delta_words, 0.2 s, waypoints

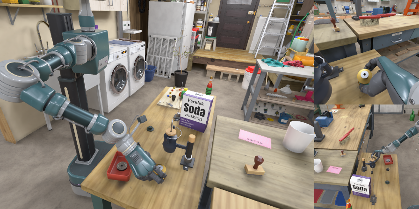R 31 527 441, 53 80 26, 45 -1 -89, 39, tips 15 19 124, 24 73 125, 6 73 125, -9 40 63, -21 39 57. Camera 558, 2 49 87, 100 -5 0

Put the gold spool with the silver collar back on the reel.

R up 11 close 15t501512498i499494499m500494499r500500498l501501497
